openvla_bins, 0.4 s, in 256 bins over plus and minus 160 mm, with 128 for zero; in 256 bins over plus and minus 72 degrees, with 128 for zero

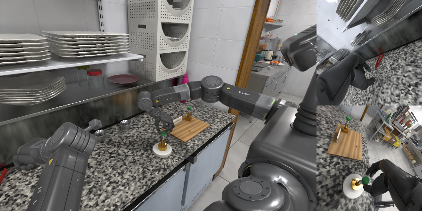R 27 136 873, -3 90 44, 96 -10 28, 28, tips 15 26 124, 24 68 125, 6 70 125, -10 41 62, -22 40 55. L -335 177 471, -35 79 50, 87 48 -14, 9, tips 15 -29 124, 15 -64 125, 6 -44 74, -10 -40 66, -21 -39 60. Base. Camera 1471, 4 -90 -43

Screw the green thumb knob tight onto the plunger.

126 134 129 131 54 92 99 128 128 128 128 129 128 128 127 128 128 128 129 128 128 129 128 128 127 128 128 128 26 128 128 128 128 128 128 128 128 128 128 128 128 128 128 128 128 128 128
